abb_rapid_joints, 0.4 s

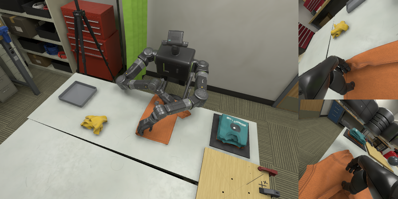R joints 82 22 -66 117 73 -67 2, 413 86 28, 0 15 -99, 9 98 15, 34, tips 15 22 124, 21 72 125, 4 71 125, -12 72 122, -28 74 109. L joints 105 13 -82 56 94 -67 -26, 685 12 29, 0 13 -99, -40 91 12, 35, tips 15 -22 124, 21 -72 125, 4 -72 125, -13 -72 121, -28 -74 109. Torso joints 104. Base. Camera 1280 261 1026, -63 -25 -73, -39 92 2
T_ROB_R: MoveAbsJ [82.4,21.7,-65.7,116.7,73.3,-66.8,2.2], vmax, fine, tool0;
T_ROB_R: g_MoveTo 34.1;
T_ROB_R: Set_thumb [15.2,22.3,124.1];
T_ROB_R: Set_index [21.3,71.6,125.2];
T_ROB_R: Set_middle [4.0,71.2,125.2];
T_ROB_R: Set_ring [-12.2,72.2,121.7];
T_ROB_R: Set_little [-27.6,74.0,109.4];
T_ROB_L: MoveAbsJ [105.4,12.9,-81.7,55.8,94.1,-66.7,-26.2], vmax, fine, tool0;
T_ROB_L: g_MoveTo 34.8;
T_ROB_L: Set_thumb [15.0,-21.8,124.2];
T_ROB_L: Set_index [21.0,-71.5,124.9];
T_ROB_L: Set_middle [3.9,-71.8,125.0];
T_ROB_L: Set_ring [-12.6,-72.2,121.3];
T_ROB_L: Set_little [-27.8,-73.7,109.0];
Set_torso [103.6];
Set_base [0.0,0.0,0.0];

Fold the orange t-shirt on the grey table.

T_ROB_R: MoveAbsJ [83.3,18.8,-66.3,114.9,72.4,-67.4,3.5], vmax, fine, tool0;
T_ROB_R: g_MoveTo 34.0;
T_ROB_R: Set_thumb [15.0,21.6,124.2];
T_ROB_R: Set_index [21.4,71.4,125.2];
T_ROB_R: Set_middle [4.1,70.8,124.9];
T_ROB_R: Set_ring [-12.6,72.0,121.1];
T_ROB_R: Set_little [-28.0,73.4,109.0];
T_ROB_L: MoveAbsJ [105.4,15.2,-81.3,57.7,94.0,-67.3,-26.7], vmax, fine, tool0;
T_ROB_L: g_MoveTo 35.4;
T_ROB_L: Set_thumb [15.1,-21.7,124.0];
T_ROB_L: Set_index [20.6,-72.4,124.7];
T_ROB_L: Set_middle [4.0,-72.4,124.9];
T_ROB_L: Set_little [-28.0,-73.2,109.1];
